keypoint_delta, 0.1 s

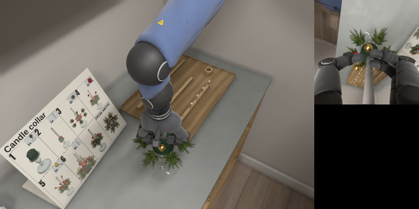R 20 676 480, 8 98 19, -97 4 24, 15, tips 0 -20 159, 15 18 160, -15 18 160. Base. Camera 898, 0 73 68, 100 0 0

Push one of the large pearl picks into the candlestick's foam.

R501504500504500498495501500t500500500i500499500m500500500 B500500500
